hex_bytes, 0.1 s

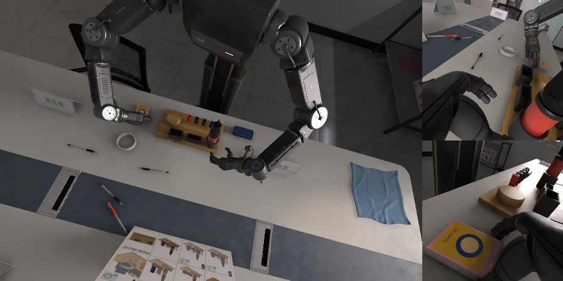R -240 918 501, 3 92 38, 100 -1 -7, 78, tips 13 -6 105, 20 85 105, 5 85 106, -9 34 55, -18 32 50. L 150 819 296, -21 62 76, 91 -15 37, 58, tips 13 -4 105, 20 -75 105, 5 -75 105, -8 -33 55, -18 -33 50. Base. Camera 935, 12 91 39, 99 -14 0

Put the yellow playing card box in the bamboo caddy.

8008008008008008000BC8008118048007E68007FC7F37FD800800800800800800800800800800800800471800800800800800800800800800800800800800800800800800800
